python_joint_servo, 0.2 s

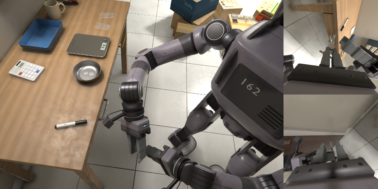R joints 41 38 -33 107 -109 78 40, 487 -140 156, 30 59 -75, 16 -81 -57, 34. L joints 31 -6 -35 93 -134 75 57, 447 -121 128, 16 -80 -58, 11 -57 81, 12. Torso joints 333. Camera 629 10 798, -38 -42 -83, -79 61 5
right.servo_j([0.714, 0.663, -0.583, 1.875, -1.898, 1.364, 0.706])
right.gripper.move(0.034)
left.servo_j([0.541, -0.099, -0.610, 1.617, -2.336, 1.309, 0.994])
left.gripper.move(0.012)
torso.move(0.333)

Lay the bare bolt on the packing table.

right.servo_j([0.704, 0.630, -0.613, 1.844, -1.939, 1.332, 0.699])
left.gripper.move(0.000)
